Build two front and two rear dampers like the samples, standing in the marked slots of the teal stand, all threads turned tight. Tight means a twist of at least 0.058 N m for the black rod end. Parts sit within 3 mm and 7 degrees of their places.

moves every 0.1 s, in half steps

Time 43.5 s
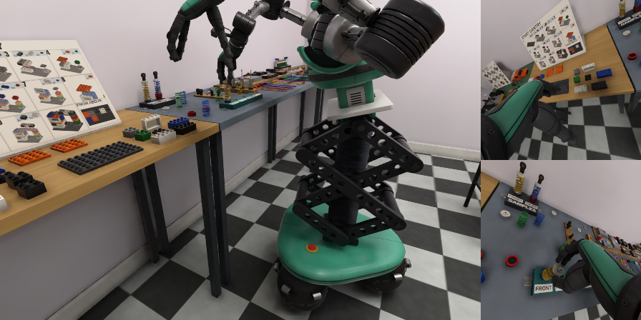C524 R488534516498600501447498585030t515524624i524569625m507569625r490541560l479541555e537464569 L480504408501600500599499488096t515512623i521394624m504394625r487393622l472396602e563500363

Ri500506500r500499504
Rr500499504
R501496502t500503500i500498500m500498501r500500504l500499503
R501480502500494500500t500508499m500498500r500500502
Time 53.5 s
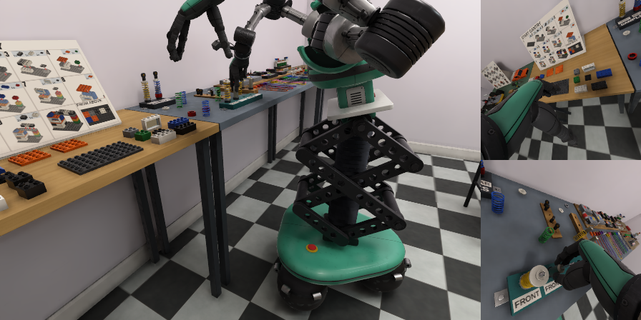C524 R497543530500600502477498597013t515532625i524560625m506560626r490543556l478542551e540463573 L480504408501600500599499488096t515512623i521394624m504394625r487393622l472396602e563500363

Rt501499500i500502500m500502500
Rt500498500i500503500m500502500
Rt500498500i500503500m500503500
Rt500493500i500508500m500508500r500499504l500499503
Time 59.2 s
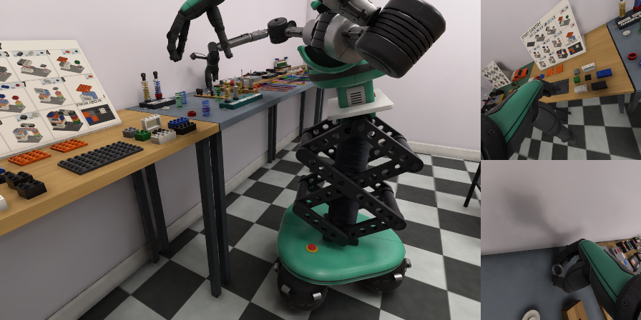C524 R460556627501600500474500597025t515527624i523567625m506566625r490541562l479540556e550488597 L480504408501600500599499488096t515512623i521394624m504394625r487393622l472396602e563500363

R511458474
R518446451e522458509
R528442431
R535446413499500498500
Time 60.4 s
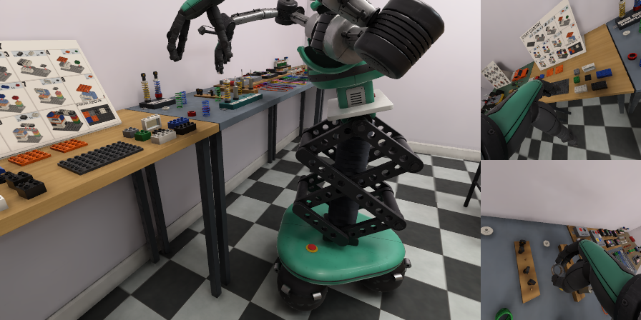C524 R480529574500600501475499597025t515527624i523567625m506566625r490541562l479540556e558469596 L480504408501600500599499488096t515512623i521394624m504394625r487393622l472396602e562500363

R540474394e480474470
R540476394e478470464
R542476393e475468457
R541480391e476460448
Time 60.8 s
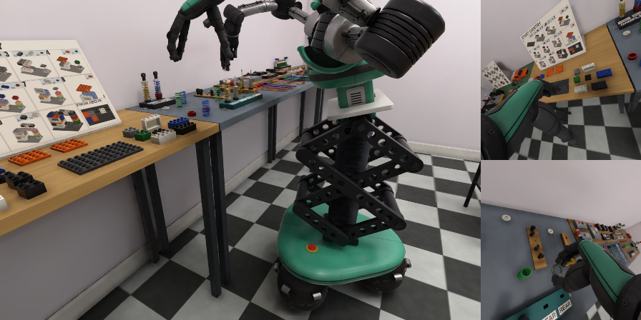C524 R487525555500600501475499597025t515527624i523567625m506566625r490541562l479540556e553463590 L480504408501600500599499488096t515512623i521394624m504394625r487393622l472396602e563500363

R539486393e477456440
R538492398e481452432
R533504417e484466442
R524510442
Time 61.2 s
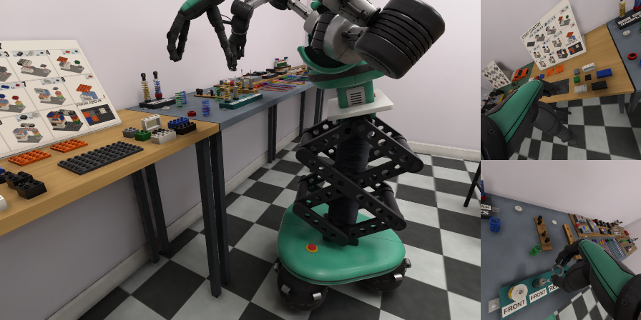C524 R496523533501600501475499597025t515527624i523567625m506566625r490541562l479540556e549454577 L480504408501600500599499488096t515512623i521394624m504394625r487393622l472396602e563500363

R513516468
R506514485
R501508494
hold
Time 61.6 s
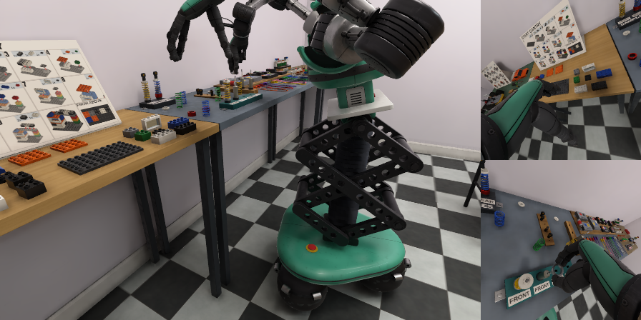C524 R497526530501600500475500597025t515527624i523567625m506566625r490541562l479540556e547454574 L480504408501600500599499488096t515512623i521394624m504394625r487393622l472396602e562500363

hold
hold
R501502502498500501500
R503508500497500502500
R503520500
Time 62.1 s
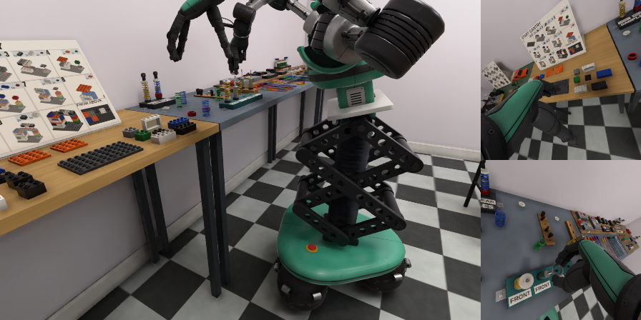C524 R497527530500600499475501597025t515527624i523567625m506566625r490541562l479540556e547454574 L480504408501600500599499488096t515512623i521394624m504394625r487393622l472396602e563500363

R500534500
R500544500
R500548500
R500542500
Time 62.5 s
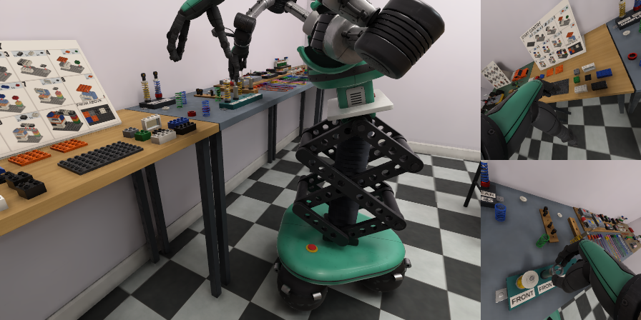C524 R497535530500600499475501597025t515527624i523567625m506566625r490541562l479540556e544458574 L480504408501600500599499488096t515512623i521394624m504394625r487393622l472396602e563500363

R500534500
R503532500e491506492
R502534499
R500534500
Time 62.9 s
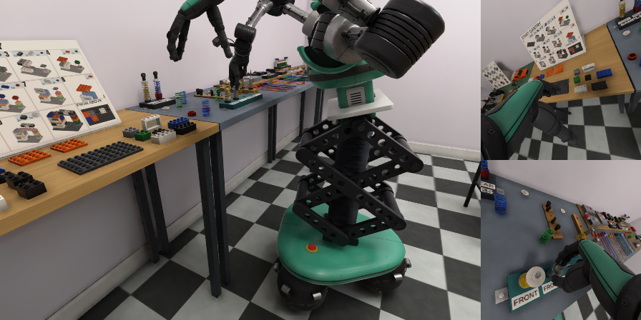C524 R497542530500600499474501597025t515527624i523567625m506566625r490541562l479540556e542460573 L480504408501600500599500488096t515512623i521394624m504394625r487393622l472396602e563500363

R500534500
R500526500
R500518500t499502500i500499500m500498500
R501510502t500501500m500499500
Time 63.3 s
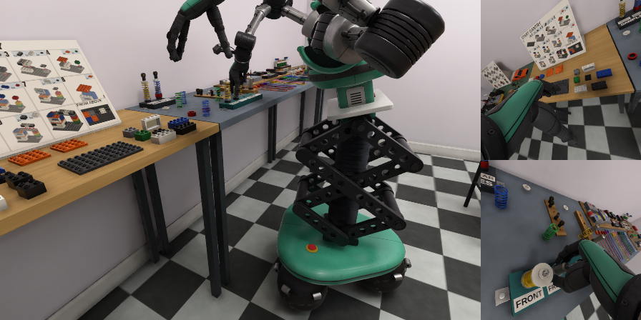C524 R497548530500600499475501597025t515527624i523567625m506566625r490541562l479540556e540463573 L480504408501600500599499488096t515512623i521394624m504394625r487393622l472396602e563500363

Rt500499500i500501500m500501500
R500500500t500499500i500502500
Rt500498500i500503500m500502500
Rt500497500i500503500m500503500
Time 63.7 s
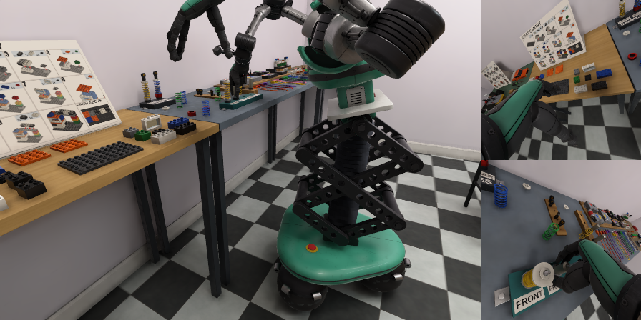C524 R497549530500600499475501597028t515525625i523568625m506567625r490541562l479540556e540463573 L480504408501600500599499488096t515512623i521394624m504394625r487393622l472396602e563500363

Rt500494500i500506500m500506500r500500502l500500502
hold
Rm500504500r500500502
Rr500500502l500500501
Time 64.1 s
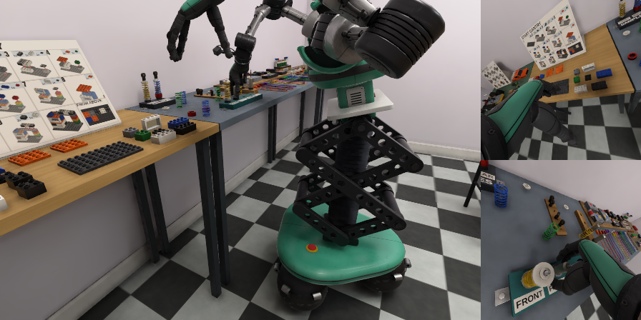C524 R497549530500600499475501597039t515520625i523574625m506574625r490541564l478540558e540463573 L480504408501600500599499488096t515512623i521394624m504394625r487393622l472396602e563500363

R500492500t500501500i500499500m500499500l500500501
R500476500m500499500r500500502
R500454500501498502500
R501430502l501499501
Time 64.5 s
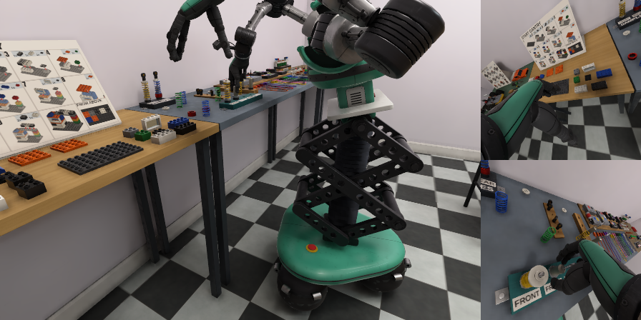C524 R497542530499600499474501596038t515521625i523573625m506573625r490540566l478540559e541461573 L480504408501600500599499488096t515512623i521394624m504394625r487393622l472396602e563500363

R502414506500498500500e534462512
R502408519499496498500e543462520
R503418540
R505436569502496499500
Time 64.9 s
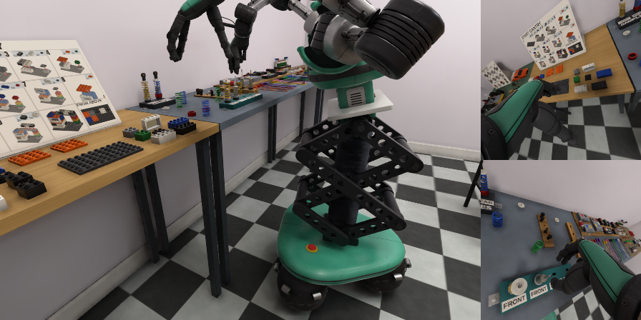C524 R497525536500600499472501596038t515521625i523573625m506573625r490540566l479539559e550454578 L480504408501600500599499488096t515512623i521394624m504394625r487393622l472396602e562500363

R507460592502496499500
R508484607e566510570
R508502610500496500500e565522569
R506516611e564530564
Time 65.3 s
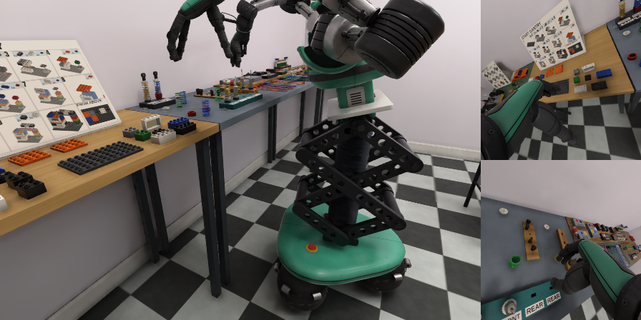C524 R499522558500600499469501595037t515521625i523573625m506573625r490540566l479539559e564456593 L480504408501600500599499488096t515512623i521394624m504394625r487393622l472396602e562500363

R508528610503496500500e560538560
R507540605503496500500e557540552
R508546594502496499500e549546545
R508552577e536558541
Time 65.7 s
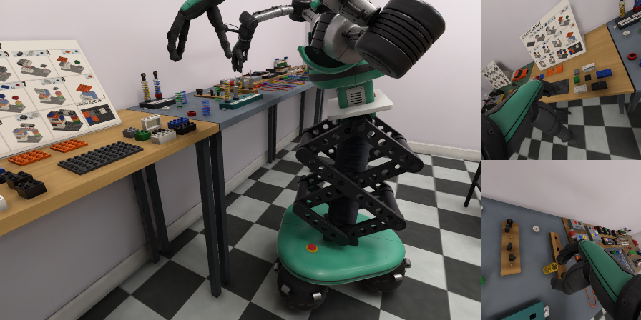C524 R501530579501600499466501594037t515521625i523573625m506573625r490540566l479539559e576465604 L480504408501600500599499488096t515512623i521394624m504394625r487393622l472396602e563500363

R504550555e523552530
R501540532501498502500e515530516
R500526513
R500510503
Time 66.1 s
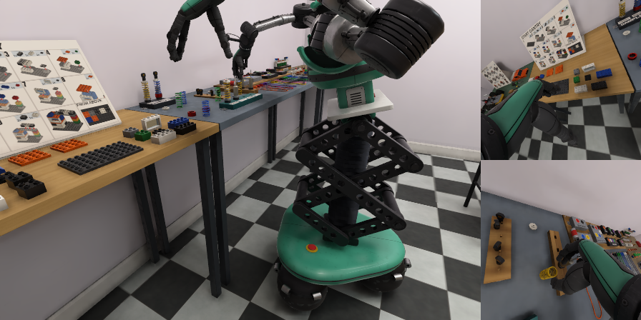C524 R501538585501600499465501594037t515521625i523573625m506573625r490540566l479539559e579473608 L480504408501600500599499488096t515512623i521394624m504394625r487393622l472396602e562500363

hold
hold
R500514500
R500530500
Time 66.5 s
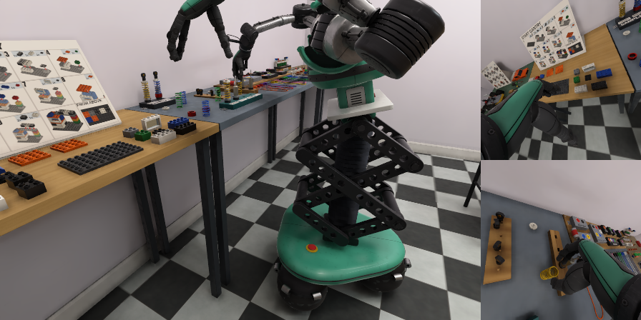C524 R501540585501600500465501594037t515521625i523573625m506573625r490540566l479539559e579473608 L480504408501600500599499488096t515512623i521394624m504394625r487393622l472396602e562500363

R502538499
R502536499t500503500i500497500m500497500e491524504
R500526500t500506500i500491500m500492500e494522505
R501514502i500495500m500495500e497514502
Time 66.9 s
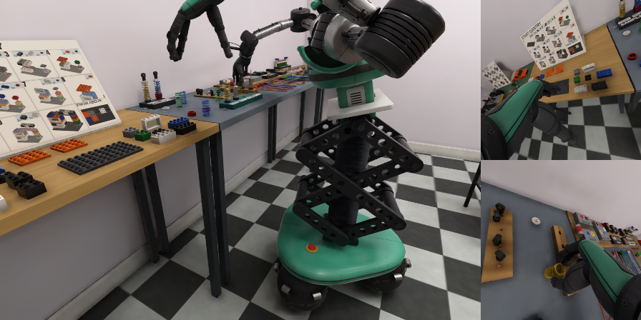C524 R501547585501600500465501594029t515524625i523568626m506568625r490540566l479539559e577477609 L480504408501600500599499488096t515512623i521394624m504394625r487393622l472396602e563500363

Rt500505500i500494500m500495500
Rt500505500i500496500m500496500
Rt500502500i500499500m500499500
Rt500506498i500497499m500498499r500500498l500500499
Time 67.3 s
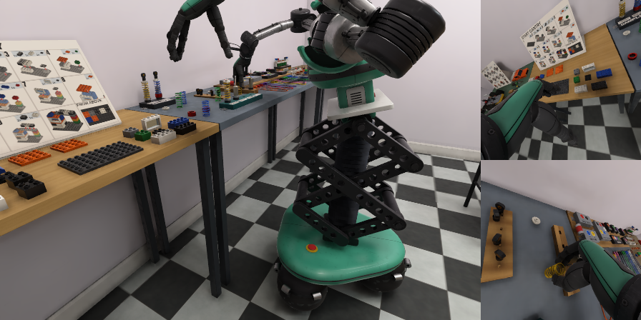C524 R501547585501600500465501594023t515528625i523565626m506565625r490540566l479539559e578477609 L480504408501600500599499488096t515512623i521394624m504394625r487393622l472396602e563500363

Rt500505498r500500497l500500497
Rt500506499i500495499m500497499
Rr500500497l501500497
Rr500500497
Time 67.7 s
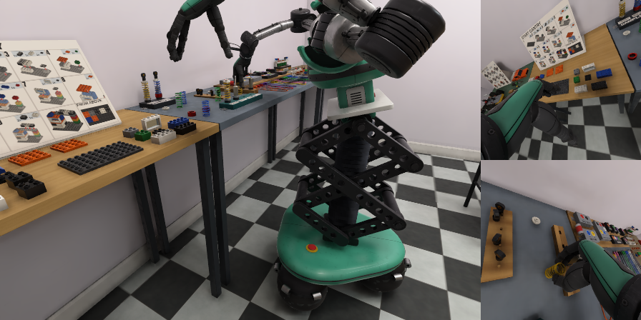C524 R501547585501600500465501594021t515528625i524564626m506564625r490540563l479539556e578477609 L480504408501600500599499488096t515512623i521394624m504394625r487393622l472396602e563500363

Rl500501498
Rt501506498r500501498
R500496500r500501498l500501499
R499484498l500501499
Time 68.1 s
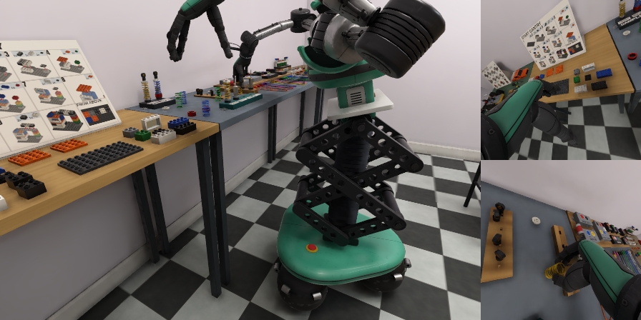C524 R501546585501600500465501594020t515529624i524564626m506564625r490541560l479540554e578477609 L480504408501600500599499488096t515512623i521394624m504394625r487393622l472396602e563500363

R499470496t501506499m500497499r500501498
R500452480l500500499
R499440463t501507499i499496499
R497434442
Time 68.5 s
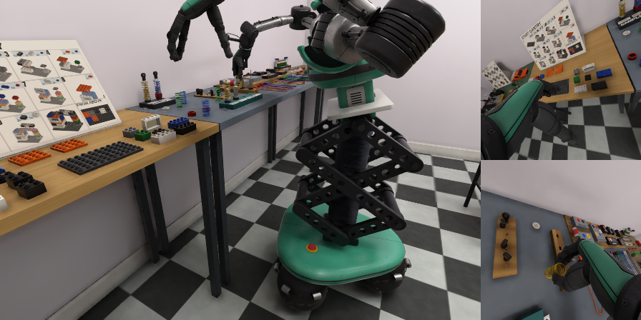C524 R501538581500600500465500594020t515529624i524564626m506564625r490542559l478541553e577474608 L480504408501600500599499488096t515512623i521394624m504394625r487393622l472396602e563500363

R494432429e461458469
R493436418t502508498r500501499e454450459
R494440412l500501499
R495446411
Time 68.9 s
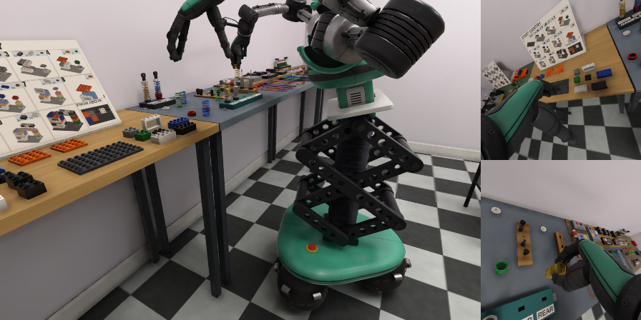C524 R499523562500600500465500594020t516529624i524564626m506564625r490543558l478541553e568465601 L480504408501600500599499488096t515512623i521394624m504394625r487393622l472396602e563500363

R494452409
R493456405e453452435
R492462403e460442425
R494472406e462454426
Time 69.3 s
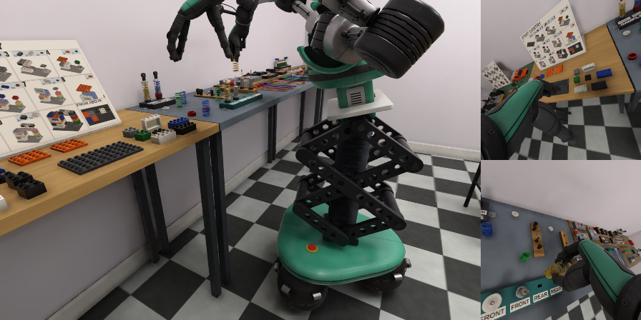C524 R497514542501600500465500594020t516529624i524564626m506564625r490543558l478542552e558455588 L480504408501600500599499488096t515512623i521394624m504394625r487393622l472396602e563500363

R496482415500500500500e462474436
R497498437t500507498i499495498e469490453
R497508462
R498514481
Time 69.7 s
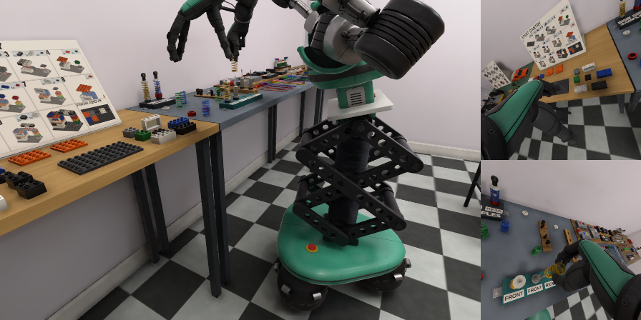C524 R497514531501600501465500594020t516529624i524564625m506564625r490543558l478542552e551452577 L480504408501600500599499488096t515512623i521394624m504394625r487393622l472396602e562500363

R501514492
R500510497
hold
hold
hold
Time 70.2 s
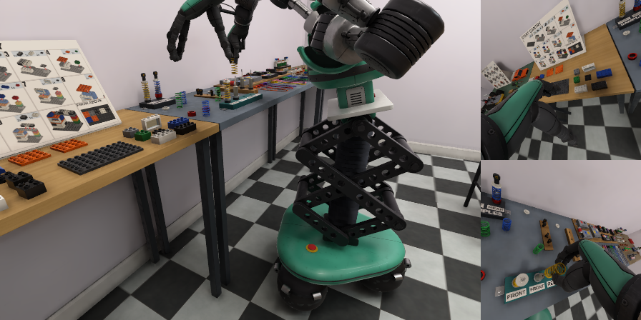C524 R496516530501600500465500594020t516529624i524564625m506564625r490543558l478542552e550452576 L480504408501600500599499488096t515512623i521394624m504394625r487393622l472396602e562500363

R503500500
R506506501
R503520500
R501534502
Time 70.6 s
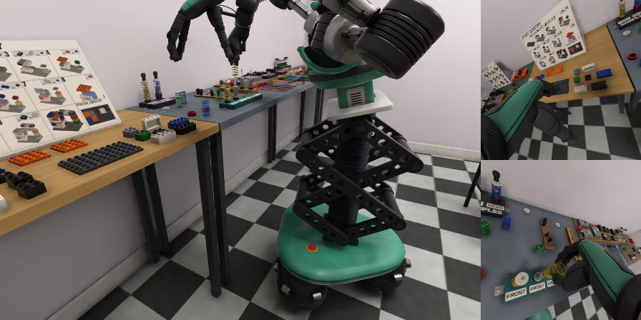C524 R497519530501600500465500594020t516529624i524564625m506564625r490543558l478542552e550453577 L480504408501600500599499488096t515512623i521394624m504394625r487393622l472396602e562500363

R500544500
R500548500
R500540500
R500532500
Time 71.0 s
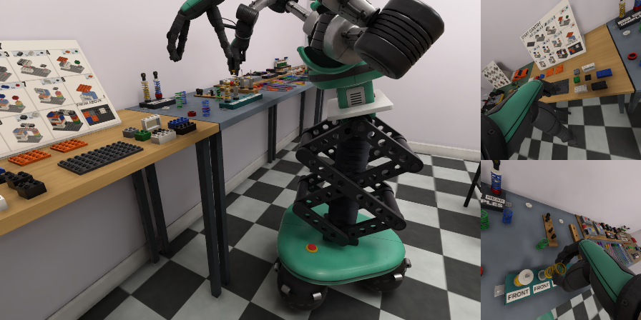C524 R497528530501600500465500594020t516529624i524564625m506564625r490543558l478542552e547457577 L480504408501600500599499488096t515512623i521394624m504394625r487393622l472396602e562500363

R502528499e492504493
R502528499
R501528502
R501528502
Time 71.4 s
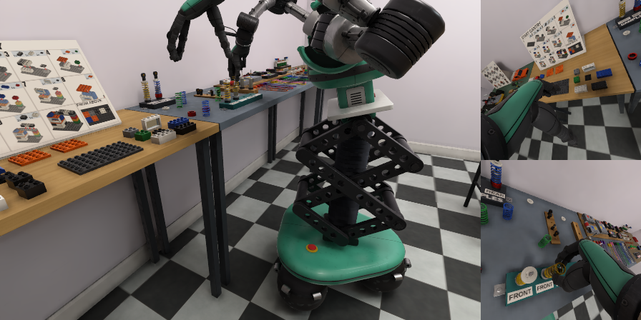C524 R497534530501600500465500594020t516529624i524564625m506564625r490543558l478542552e545458576 L480504408501600500599499488096t515512623i521394624m504394625r487393622l472396602e563500363

R500522500
R500516500t500506499i500497500m500498500
R500508500t500502500i500499500m500499500
R500504500t500499500i500501500m500501500
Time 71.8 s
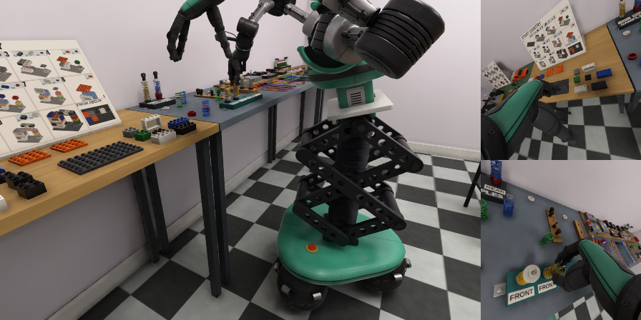C524 R497537530501600500465500594021t515528625i524564626m506564625r490543558l478542552e544460576 L480504408501600500599499488096t515512623i521394624m504394625r487393622l472396602e563500363

Rt500499500
Rt500498500i500502500m500502500
Rt500498500i500503500m500503500
Rt500495500i500506500m500506500r500499501l500499501
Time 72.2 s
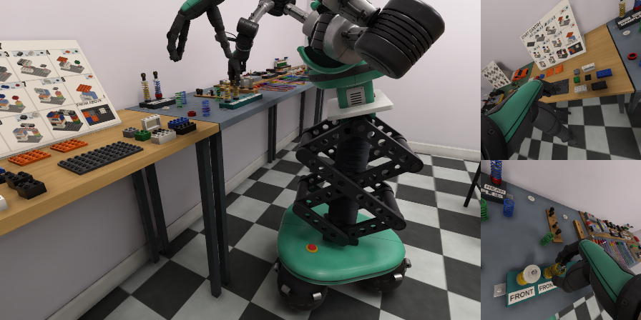C524 R497537530501600500465500594025t515526625i524567625m506566625r490543558l478542552e544460576 L480504408501600500599499488096t515512623i521394624m504394625r487393622l472396602e563500363

Rt500494500i500506500m500507500r500500502l501498503
Rr500497504l500499502
Rr500497504l501498503
Rr500498504l501498503
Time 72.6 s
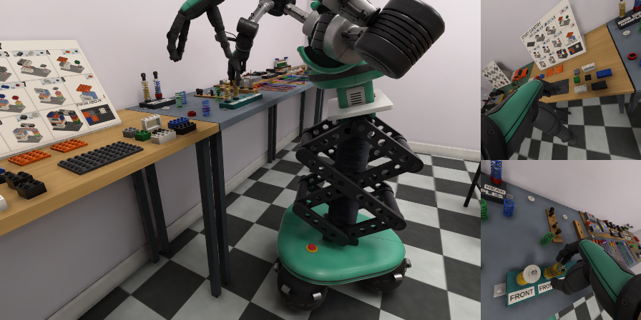C524 R497537530501600500465500594037t515521625i524572625m506573625r490539562l478539556e544460576 L480504408501600500599499488096t515512623i521394624m504394625r487393622l472396602e563500363

R500490500t500499500i500502500m500501500
R500474500r500500502
R500456503r500500502l500500501
R498442507
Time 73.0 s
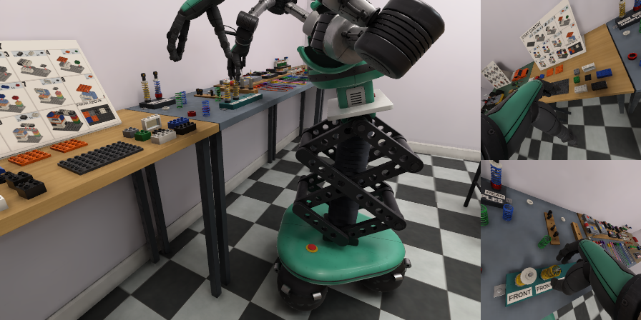C524 R497531530501600500465500594039t515520625i524574625m507574625r490539565l479538558e545458577 L480504408501600500599499488096t515512623i521394624m504394625r487393622l472396602e563500363

R493438520r500501501l500501501
R483448538r500501501l500501501e529482518
R472462562
R460478583l500500501
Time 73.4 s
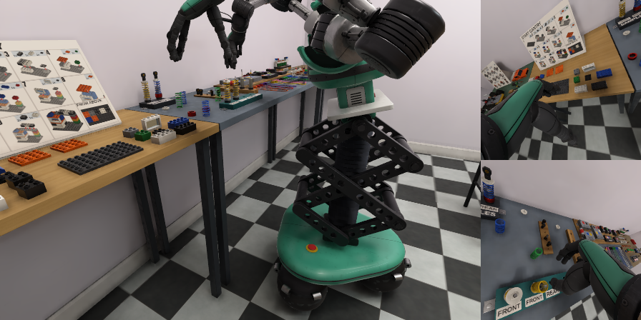C524 R494521538501600500465500594039t515520625i524574625m507574625r490540566l479539559e551455581 L480504408501600500599499488096t515512623i521394624m504394625r487393622l472396602e563500363

R454494598
R452508602
R453518601e518522534
R454524598e515522529
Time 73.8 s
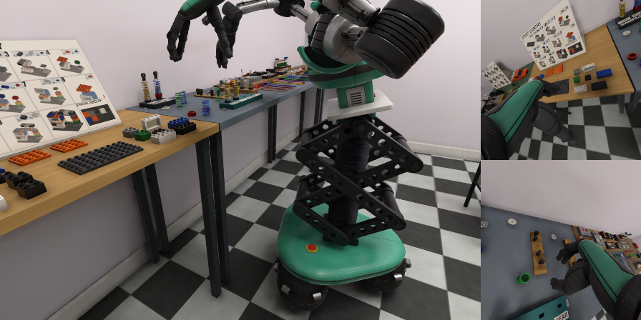C524 R483523561501600500465501594039t515520625i524574625m507574625r490540566l478539559e556460590 L480504408501600500599499488096t515512623i521394624m504394625r487393622l472396602e563500363

R454528598e511526527
R454534598e505528524
R455540597e499530518
R456544594e496530515
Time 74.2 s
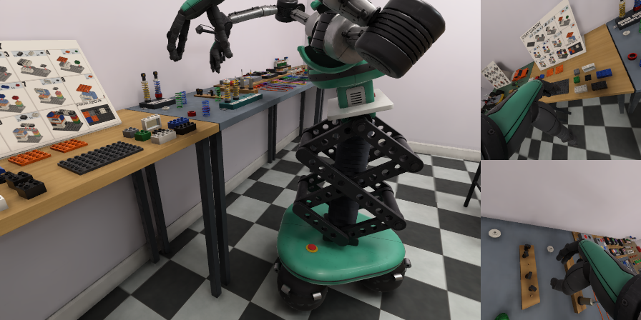C524 R473530581501600500465501594039t515520625i524574625m507574625r490540566l478539559e558465595 L480504408501600500599500488096t515512623i521394624m504394625r487393622l472396602e563500363

R458550590
R458554587
R462556579
R468556567
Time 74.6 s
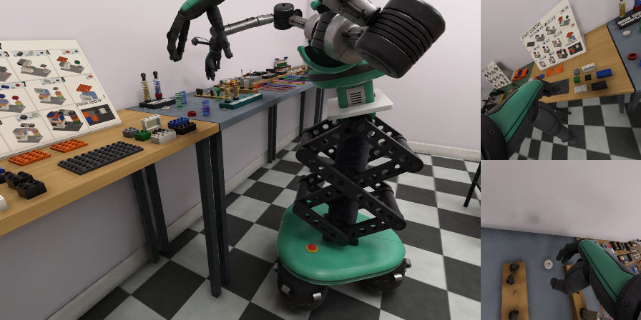C524 R466540597501600500465501594039t515520625i524574625m507574625r490540566l478539559e555473597 L480504408501600500599499488096t515512623i521394624m504394625r487393622l472396602e563500363

R477548545
R485538524
R492524509
R497510502
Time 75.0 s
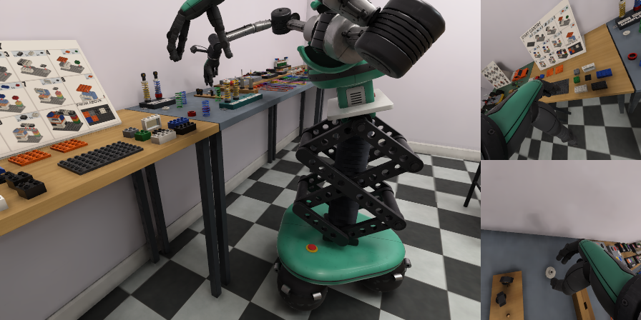C524 R462549604501600500465500594039t515520625i524574625m507574625r490540566l478539559e553478597 L480504408501600500599499488096t515512623i521394624m504394625r487393622l472396602e563500363

R500502500
hold
hold
R502516499
R500530500
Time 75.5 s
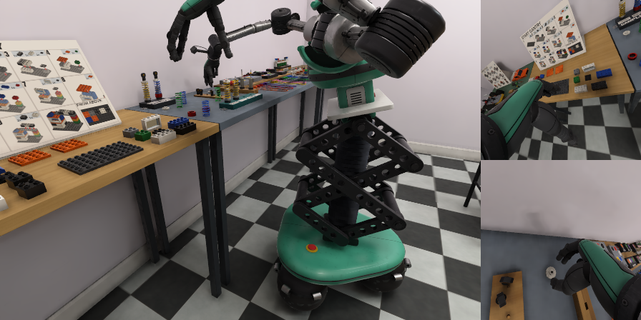C524 R463550604501600500465500594039t515520625i524574625m507574625r490540566l478539559e553479597 L480504408501600500599499488096t515512623i521394624m504394625r487393622l472396602e563500363

R500538500
R500536500t500503500i500497500m500497500
R500526500t500505500i500495500m500495500
R500514500t500505500i500495500m500495500
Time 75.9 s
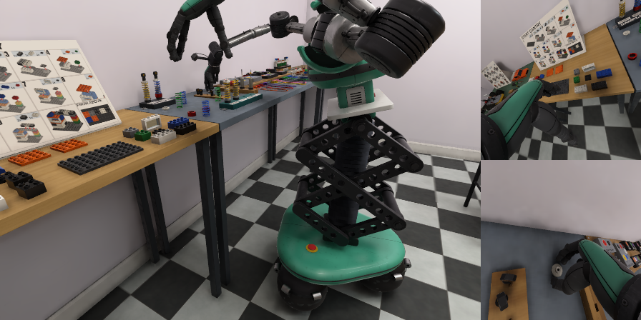C524 R463556604501600500465500594036t515521625i524573625m507572625r490540566l478539559e551482597 L480504408501600500599499488096t515512623i521394624m504394625r487393622l472396602e563500363

R500504500t500505500i500495500m500495500
Rt500505500i500495500m500496500
Rt500503500i500498500m500499500
Rt501507498i499497499m500497499r500500498l500501498
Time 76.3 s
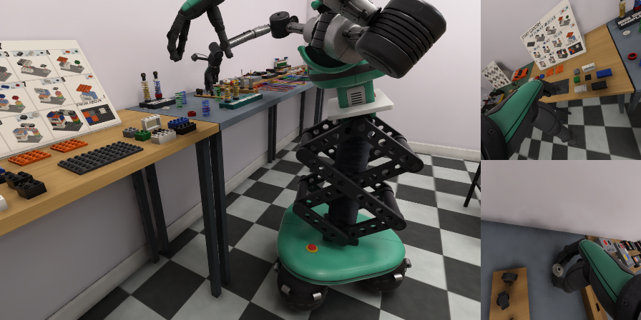C524 R462557604501600500465500594026t515525625i524566625m506566625r490540566l478539559e551482597 L480504408501600500599500488096t515512623i521394624m504394625r487393622l472396602e563500363

Rt501507498r500500497l501500497
Rl501501497
Ri500498500r500500497l501501498
Rr500500497l500501498
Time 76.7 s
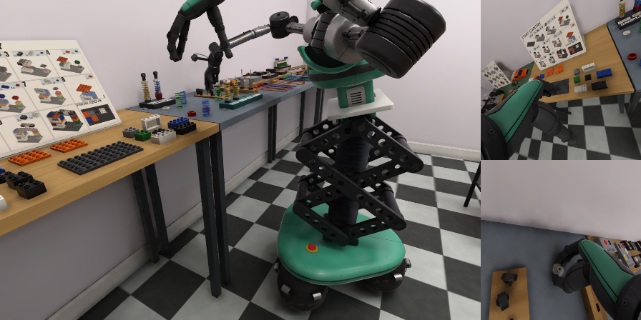C524 R462557604501600500465500594023t515528624i523565625m507566625r490540562l479540556e551482597 L480504408501600500599499488096t515512623i521394624m504394625r487393622l472396602e563500363

Rt500504500
Rr499501498
R500500500
R502488499
